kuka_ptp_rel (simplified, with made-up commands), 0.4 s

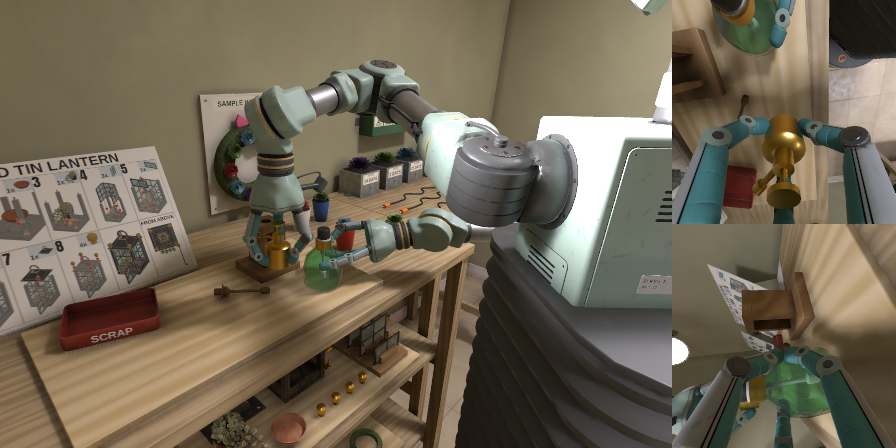R joints 57 -18 -91 79 -147 18 46, 321 438 76, -1 98 -21, -50 -19 -85, 49, tips 0 -8 147, 9 3 147, -69 39 148. L joints 106 14 85 131 48 97 73, 170 521 136, 0 0 -100, -39 -92 0, 37, tips 0 26 146, 23 -13 146, -23 -13 146. Torso joints 348. Base. Camera -471 429 450, 93 -1 -37, 0 -100 2

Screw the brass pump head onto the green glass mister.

R: PTP_REL {A1 0.02, A2 -0.04, A3 -0.03, A4 -0.07, A5 0.05, A6 -0.04, A7 0.01}
R: GRIP(33.8)
L: PTP_REL {A1 -1.52, A2 -13.90, A3 -1.68, A4 -1.05, A5 -6.59, A6 7.66, A7 10.54}
L: GRIP(21.9)
